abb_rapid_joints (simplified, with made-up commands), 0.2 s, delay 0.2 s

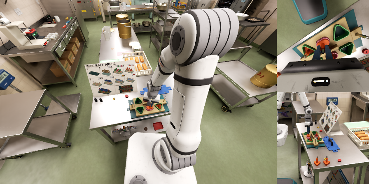R joints -14 18 140 0 22 25, 386 80 95, 0 0 -100, 21 98 0, 15. Torso joints 560. Camera -1 154 735, 62 3 -78, 5 -100 0
MoveAbsJ [-13.7,18.5,139.7,0.5,21.8,25.2], v10, fine, tool0;
g_MoveTo 14.9;
Set_torso [559.9];

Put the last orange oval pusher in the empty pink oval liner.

MoveAbsJ [-13.7,23.5,140.0,0.6,16.4,25.0], v100, fine, tool0;
g_MoveTo 10.9;
